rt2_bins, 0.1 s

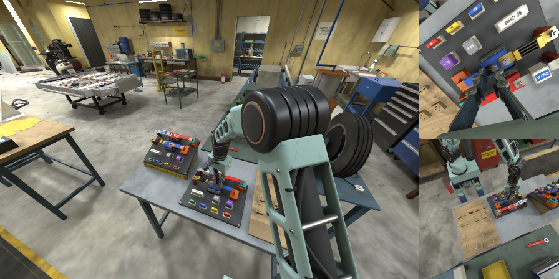R 438 293 88, 1 -1 -100, 28 96 -1, 12. Base. Camera 1 168 691, 75 30 -59, 37 -93 0

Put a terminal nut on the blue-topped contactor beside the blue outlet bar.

0 128 128 128 129 128 107 254 128 128 128
